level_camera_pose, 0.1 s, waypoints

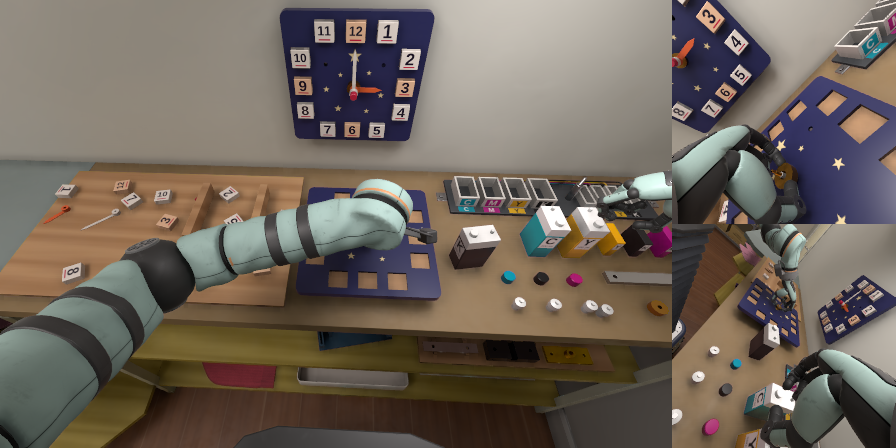R 429 388 296, 0 100 0, -89 0 45, 13, tips 14 22 91, 15 57 91, 5 37 62. L 57 485 352, 0 100 1, 5 1 -100, 11, tips 14 -23 90, 15 -55 92, 5 -38 53. Base. Head 3 44. Camera 541, -1 79 61, 100 1 0
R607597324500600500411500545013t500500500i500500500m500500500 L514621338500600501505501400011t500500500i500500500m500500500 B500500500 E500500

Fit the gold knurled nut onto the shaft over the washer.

L514622338500600500505500400000t500495498i501506498m500500501 B500499500 E505497
